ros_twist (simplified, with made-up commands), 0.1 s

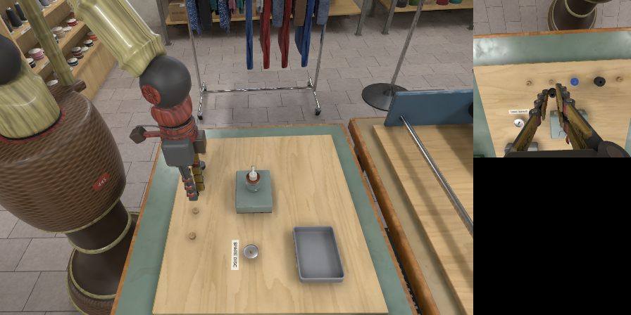R 563 -3 99, 0 0 -100, -42 91 0, 17. Camera 864 -332 623, -34 62 -71, 90 43 -6

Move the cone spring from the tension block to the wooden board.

twist: {linear: {x: -0.011, y: -0.010, z: -0.037}, angular: {x: 0.00, y: 0.00, z: 0.00}}
gripper: {position: 0.014}
